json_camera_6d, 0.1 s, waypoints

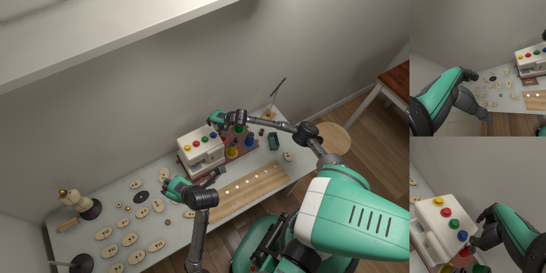R 48 -47 1369, -9 43 90, -81 -56 19, 22, tips 15 21 124, 15 73 125, 7 44 74, -10 40 65, -22 39 59. L -69 192 913, 4 48 88, 79 52 -32, 96, tips 15 12 123, 21 -106 124, 4 -106 125, -13 -107 122, -28 -104 102. Base. Camera 1507, -4 -48 -88
{"right": {"position": [0.048, -0.047, 1.369], "rotation": [-0.583, 0.711, -0.394, -0.808, -0.559, 0.186], "gripper": 0.022, "thumb": [0.015, 0.021, 0.124], "index": [0.015, 0.073, 0.125], "middle": [0.007, 0.044, 0.074], "ring": [-0.010, 0.040, 0.065], "little": [-0.022, 0.039, 0.059]}, "left": {"position": [-0.069, 0.192, 0.913], "rotation": [0.611, -0.705, 0.359, 0.790, 0.523, -0.319], "gripper": 0.096, "thumb": [0.015, 0.012, 0.123], "index": [0.021, -0.106, 0.124], "middle": [0.004, -0.106, 0.125], "ring": [-0.013, -0.107, 0.122], "little": [-0.028, -0.104, 0.102]}, "base": [0.000, 0.000, 0.000]}

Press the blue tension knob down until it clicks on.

{"right": {"position": [0.068, -0.043, 1.378], "rotation": [-0.582, 0.709, -0.398, -0.807, -0.563, 0.176], "gripper": 0.023, "thumb": [0.015, 0.021, 0.124], "index": [0.015, 0.074, 0.125], "middle": [0.007, 0.044, 0.074], "ring": [-0.010, 0.040, 0.066], "little": [-0.022, 0.040, 0.059]}, "left": {"position": [-0.069, 0.191, 0.913], "rotation": [0.611, -0.705, 0.359, 0.791, 0.522, -0.319], "gripper": 0.096, "thumb": [0.015, 0.012, 0.123], "index": [0.021, -0.106, 0.124], "middle": [0.004, -0.106, 0.125], "ring": [-0.013, -0.107, 0.122], "little": [-0.028, -0.104, 0.102]}, "base": [0.000, -0.001, 0.000]}
